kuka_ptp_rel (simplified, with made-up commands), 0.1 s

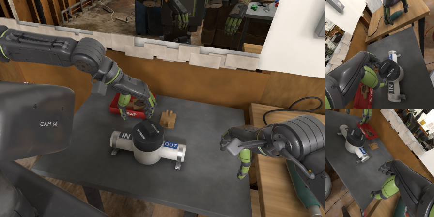R joints 120 75 -97 122 -77 67 -169, 400 -221 174, -1 0 -100, 78 63 -1, 72, tips 15 3 125, 21 90 125, 4 91 126, -12 91 122, -28 92 108. L joints 128 41 -105 117 103 -54 26, 410 72 188, 1 -1 -100, -64 77 -1, 47, tips 17 -16 125, 20 -79 126, 4 -76 125, -12 -76 121, -27 -79 109. Torso joints 303. Base. Camera 1 -198 636, 69 32 -65, 45 -89 5

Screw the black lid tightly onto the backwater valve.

R: PTP_REL {A1 -0.04, A2 0.02, A3 -0.02, A4 -0.05, A5 0.01, A6 -0.03, A7 -0.08}
R: GRIP(72.2)
L: PTP_REL {A1 2.60, A2 4.05, A3 0.34, A4 3.86, A5 0.76, A6 -2.19, A7 2.08}
L: GRIP(45.9)
L: SET_thumb({thumb_x -0.9, thumb_y 0.2, thumb_z 0.1})
